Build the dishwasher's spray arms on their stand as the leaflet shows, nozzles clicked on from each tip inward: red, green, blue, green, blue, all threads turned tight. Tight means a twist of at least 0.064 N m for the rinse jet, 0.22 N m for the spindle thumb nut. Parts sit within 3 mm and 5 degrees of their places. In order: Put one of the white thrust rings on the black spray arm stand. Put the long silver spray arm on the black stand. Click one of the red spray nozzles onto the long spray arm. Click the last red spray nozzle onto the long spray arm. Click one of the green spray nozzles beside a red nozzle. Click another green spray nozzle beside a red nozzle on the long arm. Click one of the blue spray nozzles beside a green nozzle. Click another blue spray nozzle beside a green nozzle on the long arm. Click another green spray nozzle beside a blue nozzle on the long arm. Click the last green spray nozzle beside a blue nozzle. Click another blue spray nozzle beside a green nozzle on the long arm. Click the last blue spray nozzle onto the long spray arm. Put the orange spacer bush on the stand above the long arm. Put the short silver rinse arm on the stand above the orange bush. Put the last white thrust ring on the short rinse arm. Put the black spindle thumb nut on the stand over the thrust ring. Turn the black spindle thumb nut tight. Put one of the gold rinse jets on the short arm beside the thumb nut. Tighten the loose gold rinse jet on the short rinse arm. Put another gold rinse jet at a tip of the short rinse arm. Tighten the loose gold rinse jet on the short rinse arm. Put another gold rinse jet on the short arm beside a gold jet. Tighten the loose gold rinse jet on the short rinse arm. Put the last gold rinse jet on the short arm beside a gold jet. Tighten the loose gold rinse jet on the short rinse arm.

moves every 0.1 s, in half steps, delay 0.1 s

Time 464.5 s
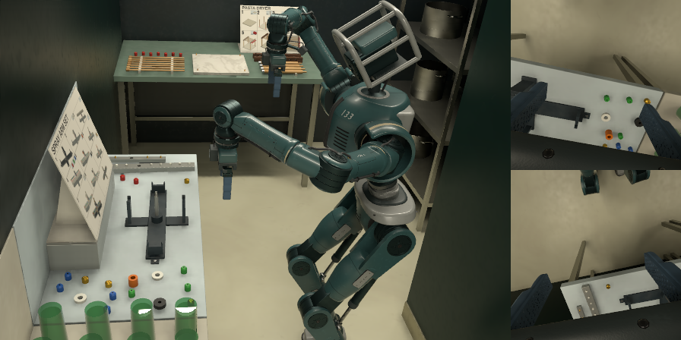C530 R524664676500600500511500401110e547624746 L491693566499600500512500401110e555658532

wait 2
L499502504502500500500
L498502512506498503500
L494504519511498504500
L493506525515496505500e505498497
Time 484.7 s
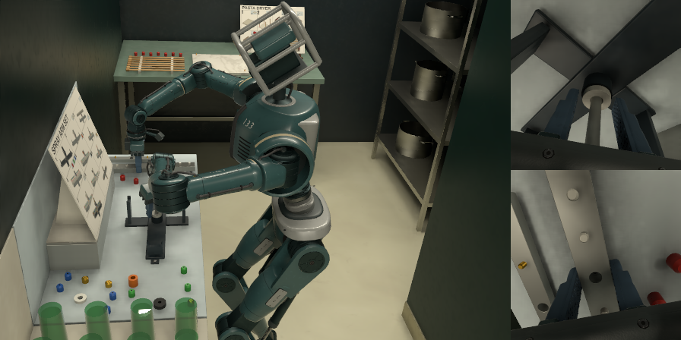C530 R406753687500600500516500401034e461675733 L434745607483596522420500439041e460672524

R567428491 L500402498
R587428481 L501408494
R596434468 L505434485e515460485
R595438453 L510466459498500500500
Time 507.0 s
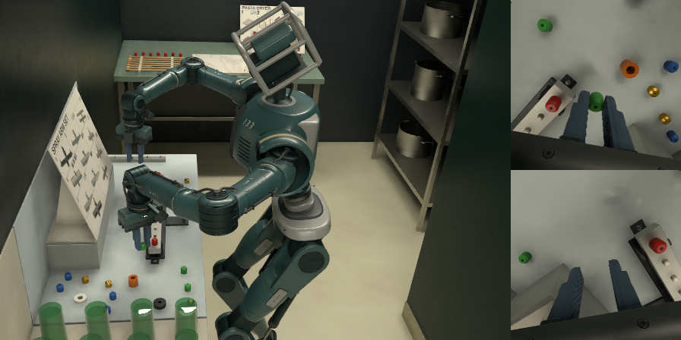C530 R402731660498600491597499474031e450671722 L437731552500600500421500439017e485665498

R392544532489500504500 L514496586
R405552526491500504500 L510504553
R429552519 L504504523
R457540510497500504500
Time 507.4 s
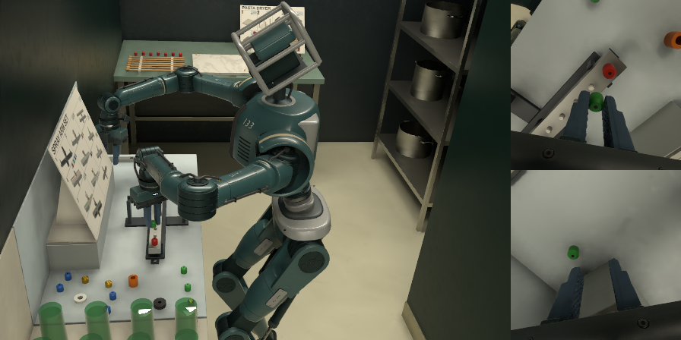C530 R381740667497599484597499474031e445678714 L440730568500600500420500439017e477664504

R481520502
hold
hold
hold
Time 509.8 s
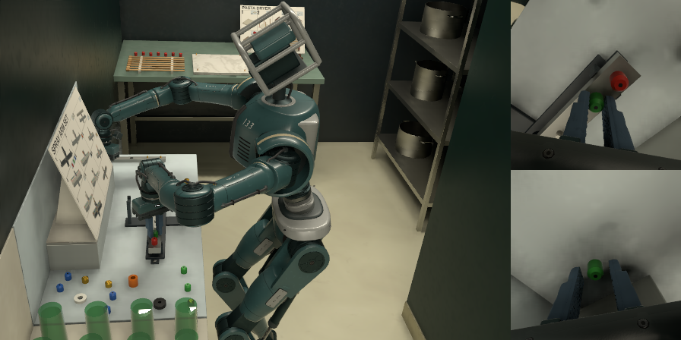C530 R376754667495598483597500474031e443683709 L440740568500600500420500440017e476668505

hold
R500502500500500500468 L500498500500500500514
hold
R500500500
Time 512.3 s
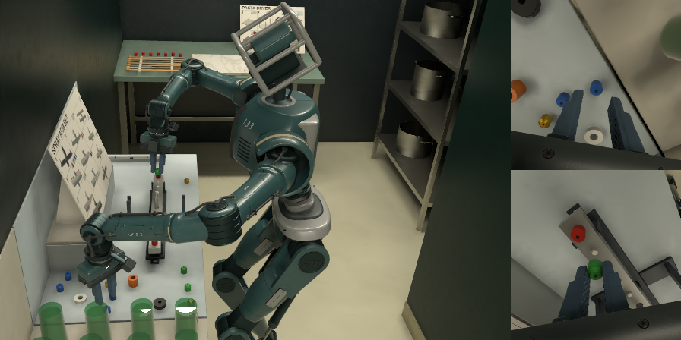C530 R430731642496598483597500474016e452671723 L420744505500600500439500421031e492672494

L500500502
R500502500 L500504500
R500512500 L500522500
R500524500e498504498 L500542500
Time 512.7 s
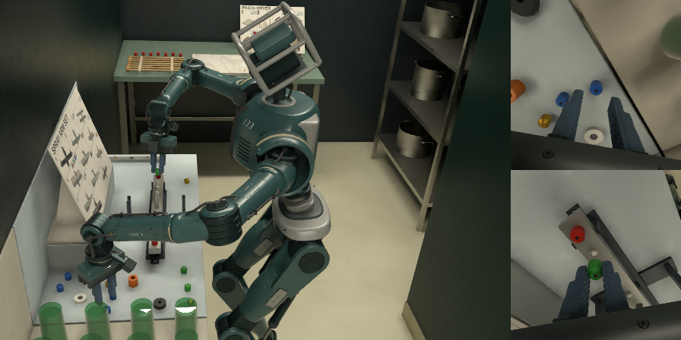C530 R430732642496598483597500474016e452672723 L420746505500600500439500421031e492673494

R500530500e497506495 L500550500
R500526500 L500542500
R500522500 L500524500
R500520500
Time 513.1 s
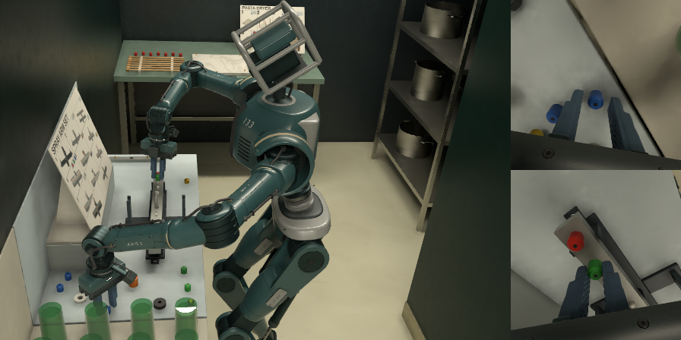C530 R430738642496598483597500474016e451673723 L420754505500600500439500421031e490675495

R500516500
R500516500
R500518500
R500524500
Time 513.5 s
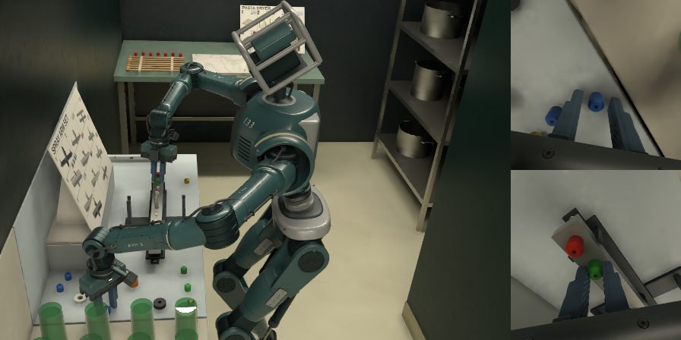C530 R430739642495598483597501474016e451674723 L420754505500600500439500421031e490675495

hold
hold
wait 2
R500508500
R500498500
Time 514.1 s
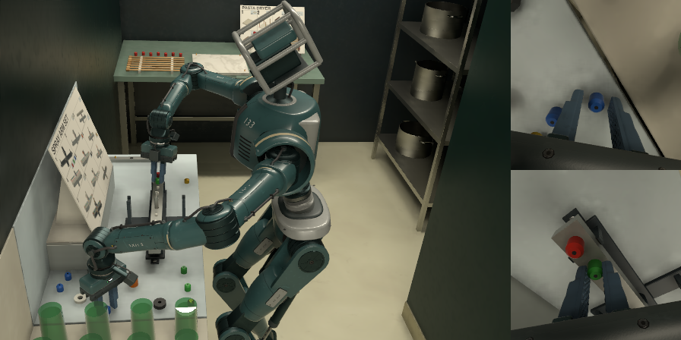C530 R430740642495598483597500474016e451674723 L420754505500600500439500421031e490675495

R500496500
hold
hold
hold
R500498500500500500524 L500500500500500500469
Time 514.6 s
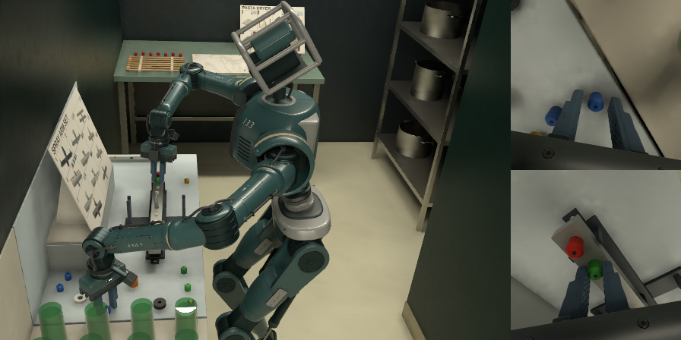C530 R430739642495598483597500474016e451674723 L420754505500600500439500421031e490675494

hold
R502498500
hold
R500500500
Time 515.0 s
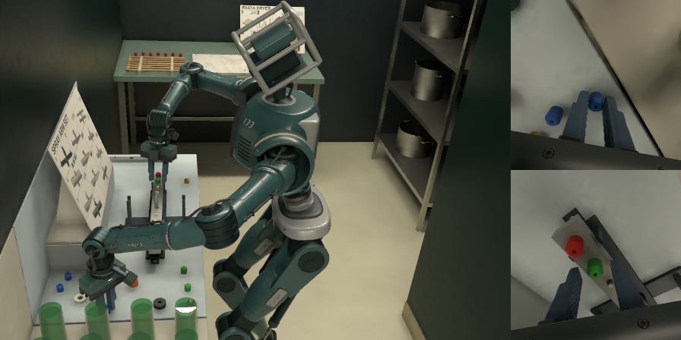C530 R430739642495598483597500474040e451674723 L420754505500600500439500421017e490675495

hold
R500496500 L500496502
R500478502 L502472511
R498462510500502500500 L505444525
R492468543502510500500 L515432558
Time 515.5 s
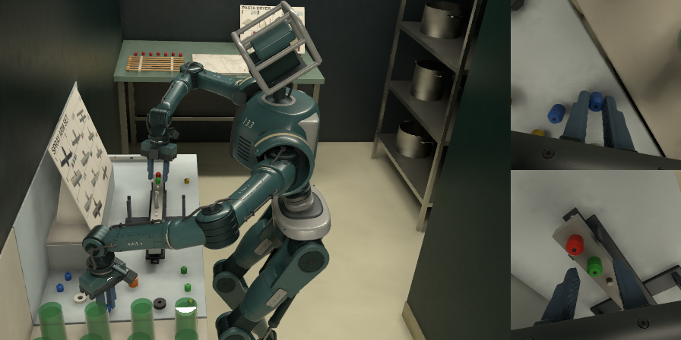C530 R430736643495598483597500474040e452672724 L420750506500600500439500421017e491673494

R481482578504522499500 L523436588
R467498604507542497500e554494556 L530446606
R456510612507560495500e552496549 L531456612e486478509
R447516612509568494500e542502537 L532466616e475480515
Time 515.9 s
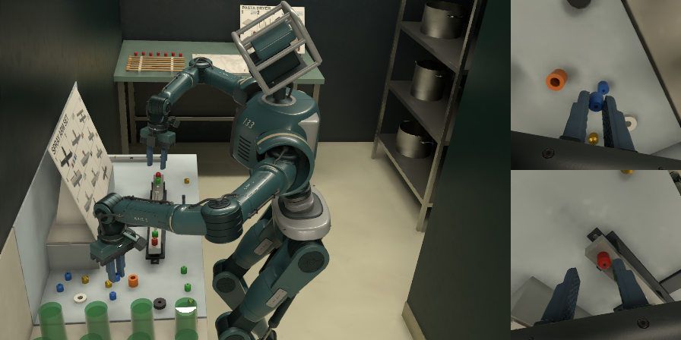C530 R425733661493599488588500452040e463671735 L425737526499600500439499421017e491669494

R442518607509572494500e528504522 L532472618e465480522
R437520602508574491500e514504511 L532478618e458484528
R434522599508574491500 L532480618e450482537
R426524596508568491500 L532484618
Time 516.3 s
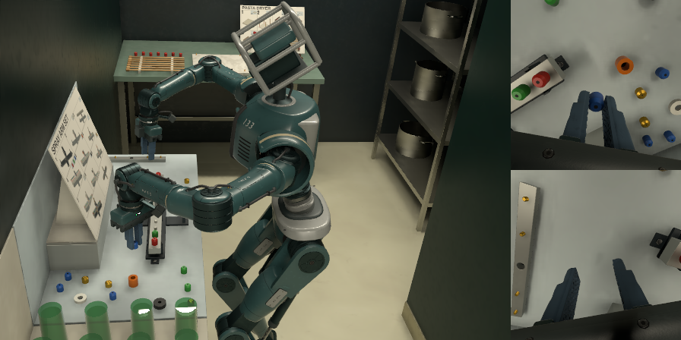C530 R412737684496600496549499413040e467672738 L432731552500600500439499421017e483664500

R424526587505558493500 L531488614
R434528568503538496500 L526498595
R448526547500520498500 L519504567
R471516523 L510504534
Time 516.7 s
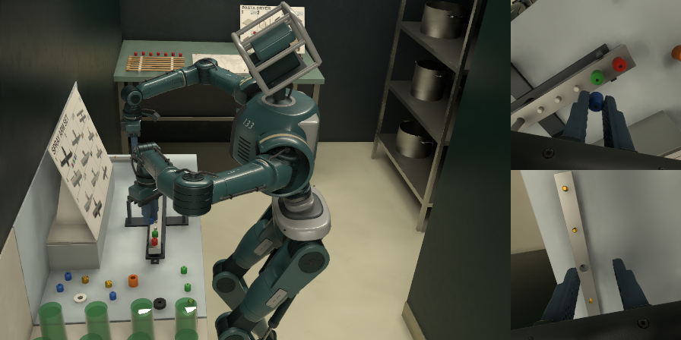C530 R397743702500600500514500401040e462675734 L438729574500600500439500421017e472663509

L504502511
hold
hold
hold
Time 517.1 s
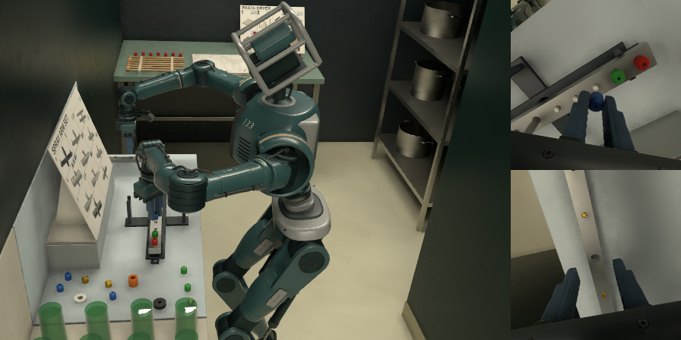C530 R395744703500600500513500401040e461675734 L439730577500600500439500421017e471663510

hold
R500500500 L498516500
L498532502
L498536502
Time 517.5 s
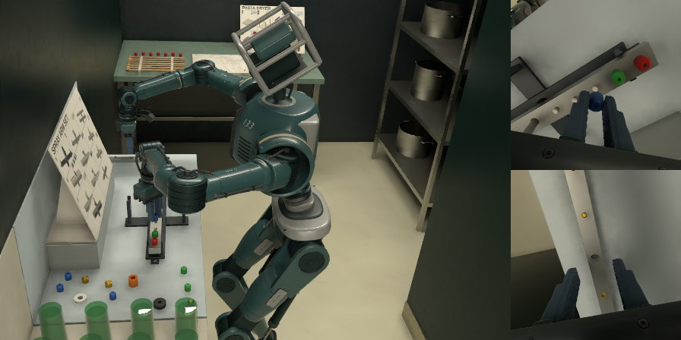C530 R395744703500600500513500401040e461675734 L439733577500600500439500421017e471665510

L500532502
L500526500e495502507
L500520500e498504502
L500516500e497506504
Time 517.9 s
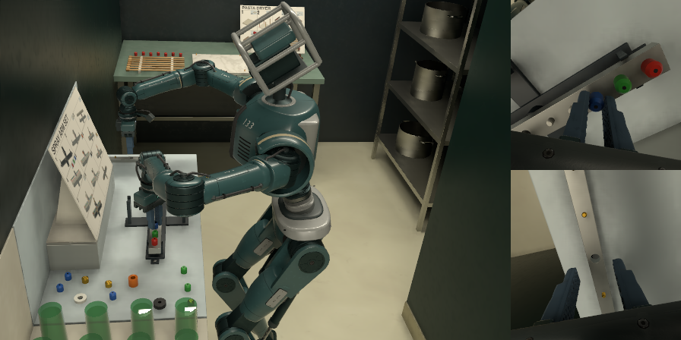C530 R395744703500600500513500401040e461675734 L439739577500600500439500421017e470667511

L500518500e498508502
L500520500
L500526500
hold
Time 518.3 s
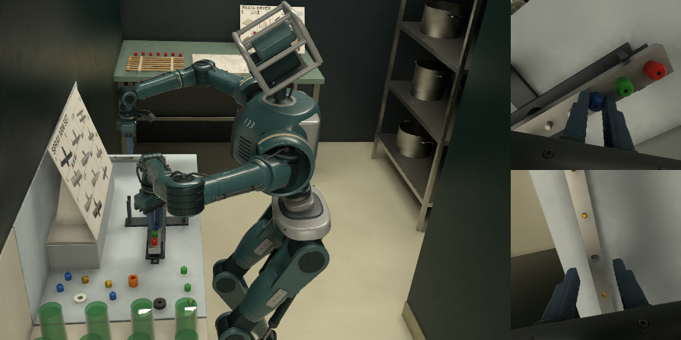C530 R395743703500600500513500401040e461675734 L439740577499600500439500421017e470668511

hold
hold
hold
L500508500
L500498500
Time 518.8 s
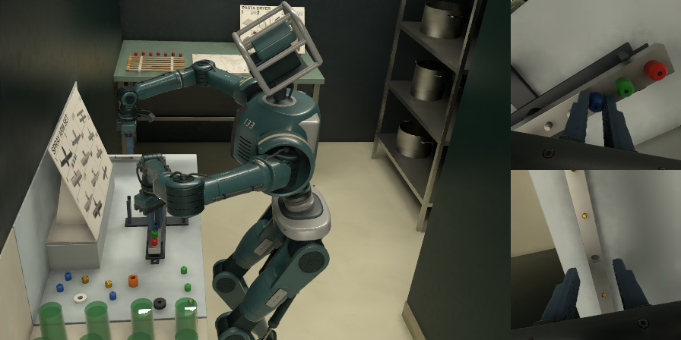C530 R395744703500600500513500401040e461675734 L439740577500600500439500421017e470668511

L500496500
hold
hold
hold
L500498500500500500514
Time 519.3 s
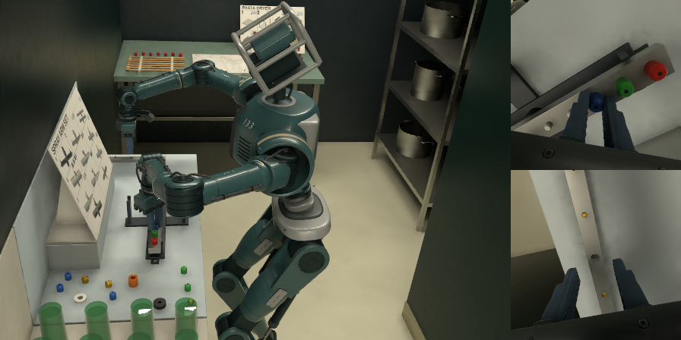C530 R395744703500600500513500401040e461675734 L439740577500600500439500421017e470668511

hold
hold
hold
L500496498
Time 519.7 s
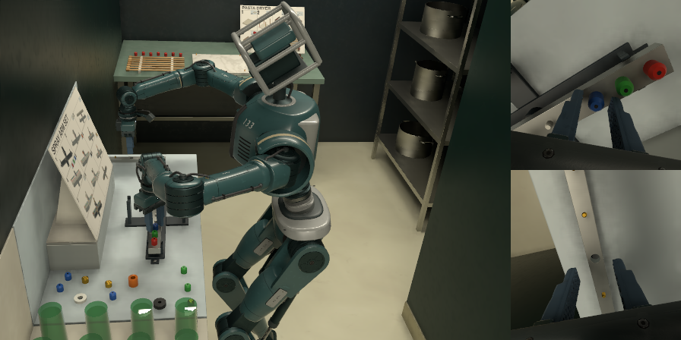C530 R395744703500600500513500401040e461675734 L439740577500600500439500421031e470667511

L499476496
L494456489
L478452459502500502500
L457460426505502507500
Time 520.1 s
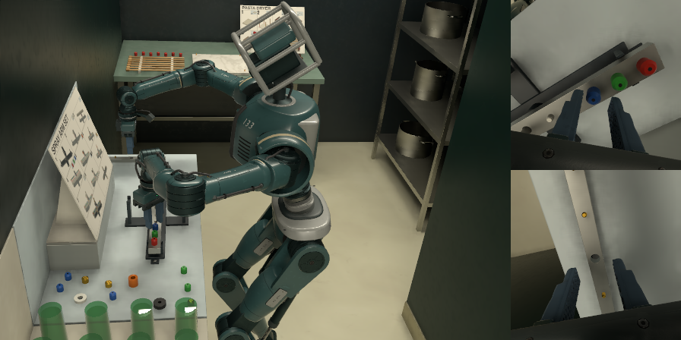C530 R395744703500600500513500401040e461675734 L438733575500600500439500421031e473665508

L440474409508504510500
L425484404512506513500e546504462
L414494408513508515500
L407500412513508517500
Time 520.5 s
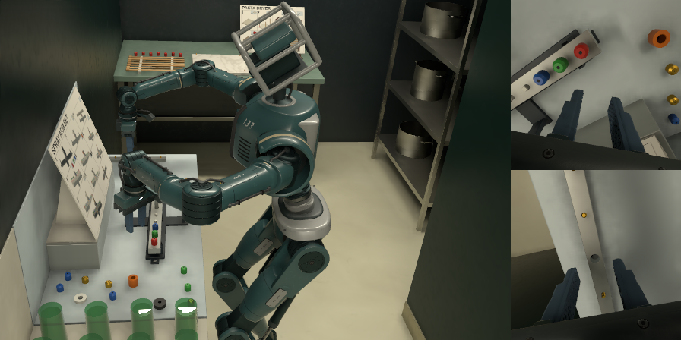C530 R395744703500600500513500401040e461675734 L424728555492599508436501423031e483666499

L402510420513508517500
L396522427513508517500
L396538439513508517500e472530519
L401552452511506514500e457532532
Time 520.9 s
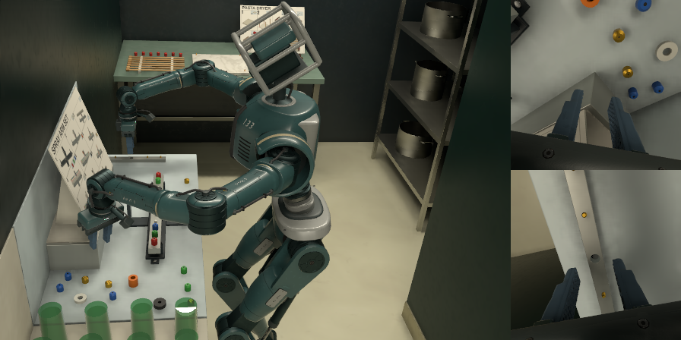C530 R395744703500600500513500401040e461675734 L402730538481596519431501427031e481672501

L423564475506504509500
L450564496503502505500
L475542505
hold
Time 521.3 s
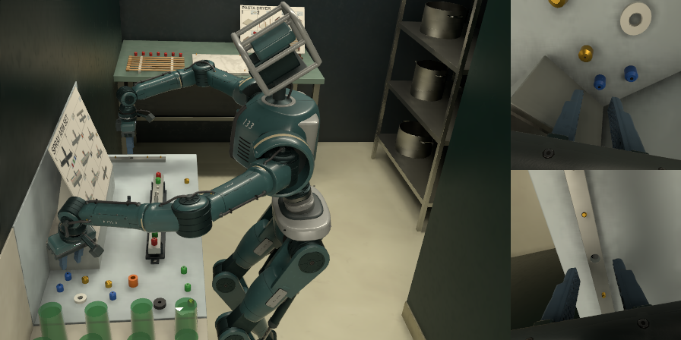C530 R395744703500600500513500401040e461675734 L388743533477594524429501429031e473679507

L499502504500500502500
L500500502
L498504502
L495520505
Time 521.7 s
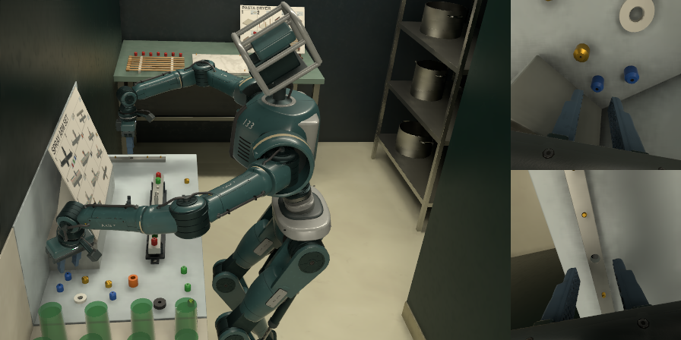C530 R395744703500600500513500401040e461675734 L387744533476594524429500429031e473679507

L490538510
L488544510
L490538508
L495522505
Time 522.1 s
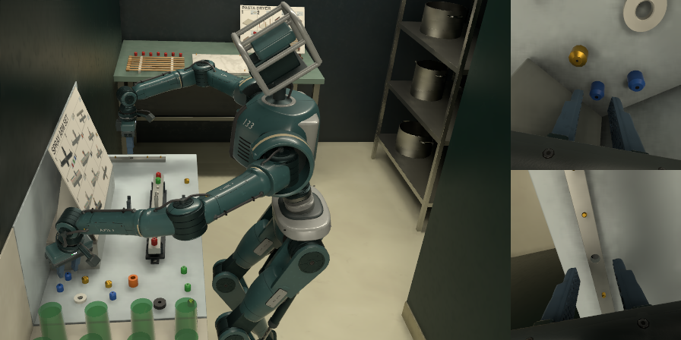C530 R395744703500600500513500401040e461675734 L385751535476594524429500429031e470684511

hold
hold
hold
L500500500500500500469
hold
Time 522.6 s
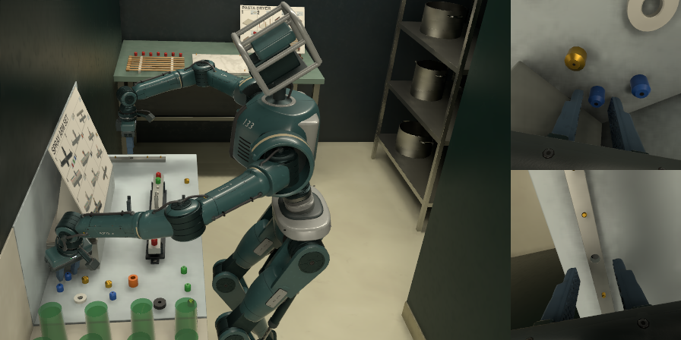C530 R395744703500600500513500401040e461675734 L385753535476594524429500429031e470684511

hold
hold
hold
hold
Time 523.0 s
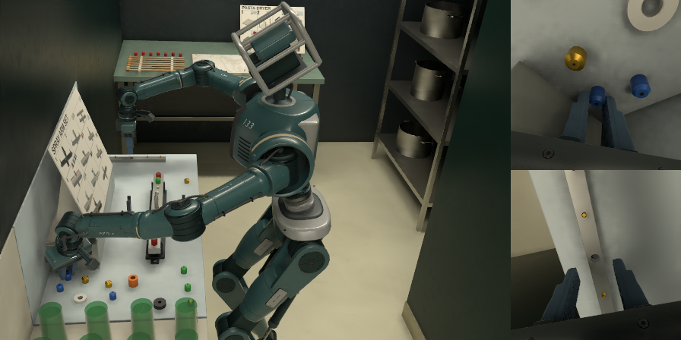C530 R395744703500600500513500401040e461675734 L385753535476594524429500429017e470684511

L509486498
L521460496
L545436501e537458456
L574424508e558450442
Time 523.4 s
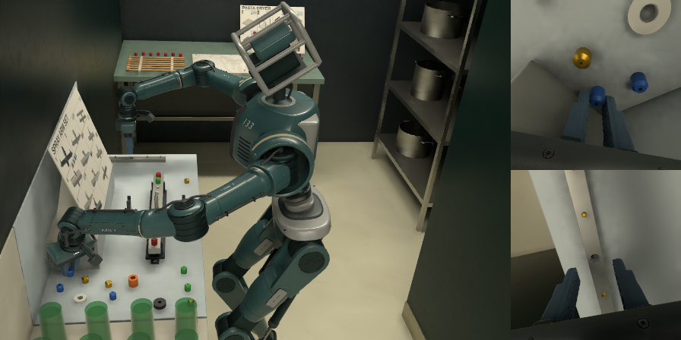C530 R395744703500600500513500401040e461675734 L390745535475594524429499429017e475679506

L593424522e571456439
L598430540e571464451
L595438557e558470465
L590444573
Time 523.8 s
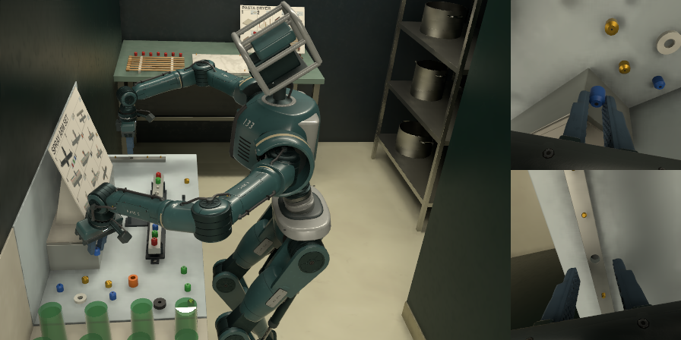C530 R395744703500600500513500401040e461675734 L410730543475594524429499429017e489671495

L581452587
L571458597
L558464607
L549472616e453470532
